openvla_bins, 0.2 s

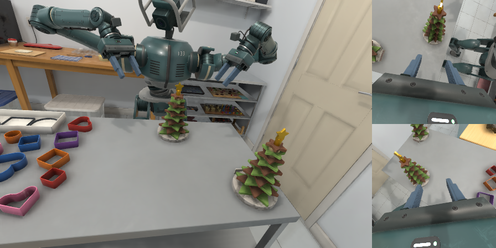R -197 -178 600, 46 89 2, -59 32 -74, 60. L 141 -173 670, -61 75 27, -28 -51 81, 59. Base. Camera 1205, 15 -85 -50

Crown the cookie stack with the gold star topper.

128 128 128 128 128 128 138 129 128 129 128 128 128 138 128 128 128
